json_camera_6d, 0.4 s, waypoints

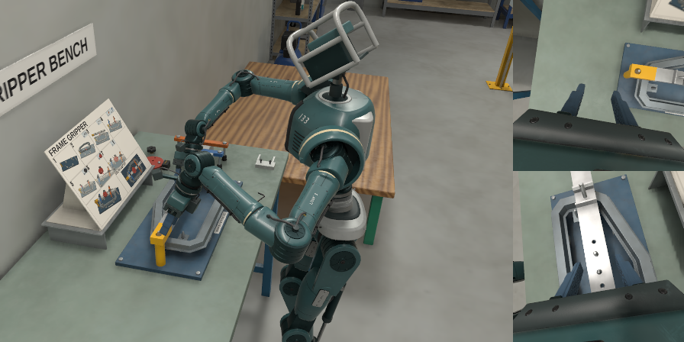R -242 59 1735, -15 99 -3, -98 -15 15, 60. L -235 145 1351, -44 78 44, 24 -37 90, 49. Base. Camera 1086, 5 -86 -51
{"right": {"position": [-0.242, 0.059, 1.735], "rotation": [-0.140, -0.049, -0.989, -0.978, -0.147, 0.146], "gripper": 0.060}, "left": {"position": [-0.235, 0.145, 1.351], "rotation": [-0.864, -0.503, 0.023, 0.241, -0.373, 0.896], "gripper": 0.049}, "base": [0.000, 0.000, 0.000]}

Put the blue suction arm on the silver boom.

{"right": {"position": [-0.239, 0.022, 1.729], "rotation": [-0.146, -0.052, -0.988, -0.978, -0.141, 0.152], "gripper": 0.060}, "left": {"position": [-0.235, 0.145, 1.352], "rotation": [-0.864, -0.503, 0.023, 0.241, -0.373, 0.896], "gripper": 0.049}, "base": [0.000, 0.000, 0.000]}
